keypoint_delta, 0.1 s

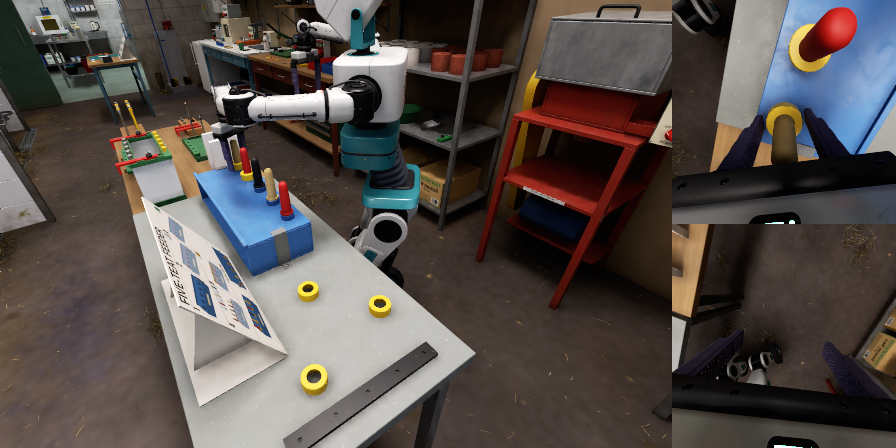R -150 367 1651, 0 100 0, 67 0 74, 128. L -397 517 1165, 0 100 0, -50 0 -86, 65. Base. Camera 643, -3 57 82, 100 4 0

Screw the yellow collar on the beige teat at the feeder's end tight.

R500500500 L500500500537500488462500511 B500500500
